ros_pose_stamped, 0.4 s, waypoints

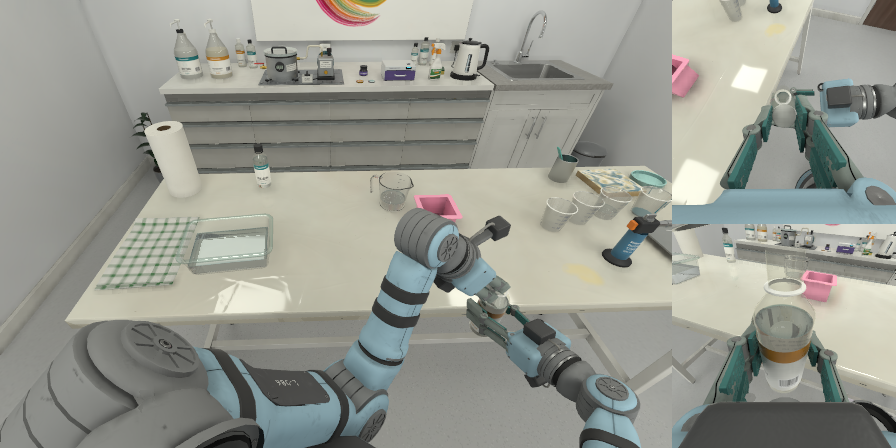R 574 93 95, 44 85 -28, 89 -44 6, 49. L 517 106 215, 64 -29 -71, -42 -91 -2, 27. Camera 83 58 647, 56 52 -65, 68 -73 0
right_pose: {position: {x: 0.5743, y: 0.0929, z: 0.0949}, orientation: {x: -0.670, y: -0.439, z: -0.521, w: 0.293}}
right_gripper: {position: 0.0491}
left_pose: {position: {x: 0.5175, y: 0.1065, z: 0.2147}, orientation: {x: 0.902, y: -0.204, z: 0.372, w: 0.075}}
left_gripper: {position: 0.0275}

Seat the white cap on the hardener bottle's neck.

right_pose: {position: {x: 0.5741, y: 0.0927, z: 0.0953}, orientation: {x: -0.670, y: -0.439, z: -0.521, w: 0.293}}
right_gripper: {position: 0.0393}
left_pose: {position: {x: 0.5451, y: 0.0949, z: 0.2129}, orientation: {x: 0.902, y: -0.204, z: 0.372, w: 0.075}}
left_gripper: {position: 0.0005}
